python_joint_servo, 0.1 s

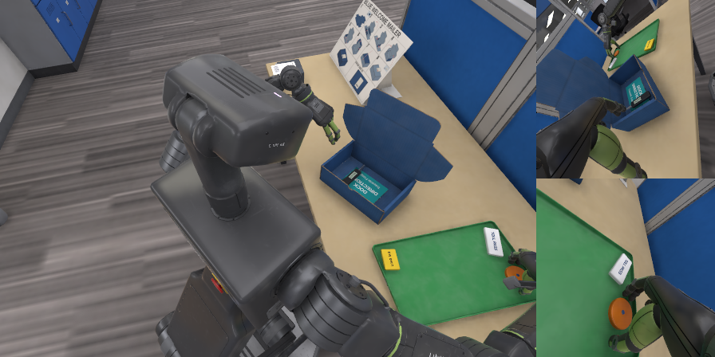R joints 40 50 -28 54 80 -55 -59, 574 -487 799, 13 -15 -98, 82 57 2, 69, tips 14 4 125, 24 89 125, 6 89 125, -10 41 66, -21 39 59. L joints 43 44 -31 99 82 -81 -49, 494 202 927, 17 1 -99, -17 98 -2, 96, tips 15 12 123, 23 -106 124, 6 -106 125, -10 -40 66, -22 -39 60. Torso joints 413. Base. Camera -75 -252 1664, 34 48 -81, 75 -66 -7
right.servo_j([0.691, 0.868, -0.482, 0.949, 1.391, -0.957, -1.028])
right.gripper.move(0.069)
right.move_thumb(0.014, 0.004, 0.125)
right.move_index(0.024, 0.089, 0.125)
right.move_middle(0.006, 0.089, 0.125)
right.move_ring(-0.010, 0.041, 0.066)
right.move_little(-0.021, 0.039, 0.059)
left.servo_j([0.756, 0.767, -0.541, 1.719, 1.431, -1.418, -0.860])
left.gripper.move(0.096)
left.move_thumb(0.015, 0.012, 0.123)
left.move_index(0.023, -0.106, 0.124)
left.move_middle(0.006, -0.106, 0.125)
left.move_ring(-0.010, -0.040, 0.066)
left.move_little(-0.022, -0.039, 0.060)
torso.move(0.413)
base.move(0.000, 0.000, 0.000)

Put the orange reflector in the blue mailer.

right.servo_j([0.690, 0.867, -0.482, 0.945, 1.391, -0.957, -1.032])
right.gripper.move(0.061)
right.move_thumb(0.015, 0.008, 0.125)
right.move_index(0.024, 0.083, 0.125)
right.move_middle(0.006, 0.084, 0.125)
right.move_ring(-0.010, 0.041, 0.065)
left.servo_j([0.757, 0.766, -0.541, 1.718, 1.431, -1.419, -0.860])
left.move_thumb(0.015, 0.013, 0.123)
left.move_little(-0.021, -0.039, 0.060)
